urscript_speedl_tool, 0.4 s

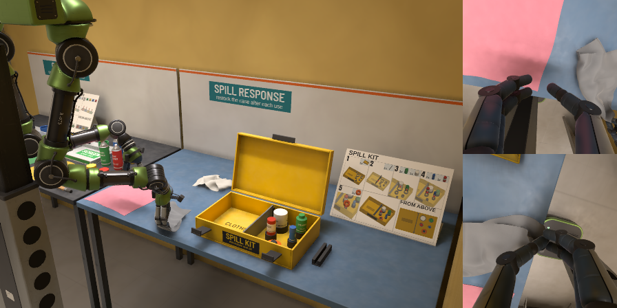R -270 852 1399, -1 100 -2, -20 -3 -98, 0, tips 0 3 142, 12 13 146, -12 16 145. L -435 779 1636, -1 100 0, 90 1 -44, 23, tips 0 20 145, 12 -21 146, -12 -19 146. Base. Camera 1736, 0 38 93, 100 1 0

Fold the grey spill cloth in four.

speedl(in_tool([0.012, -0.017, -0.035, 0.04, 0.01, -0.02]), a=5) # right
rq_move(255) # right
set_thumb([0.000, 0.000, 0.000]) # right
set_index([0.000, 0.000, 0.000]) # right
set_middle([0.000, 0.000, 0.000]) # right
speedl(in_tool([0.033, 0.166, 0.000, 0.01, 0.00, -0.16]), a=5) # left
rq_move(202) # left
set_thumb([0.000, 0.000, 0.000]) # left
set_index([0.000, 0.000, 0.000]) # left
set_middle([0.000, 0.000, 0.000]) # left
set_base([0.000, 0.000, 0.000])
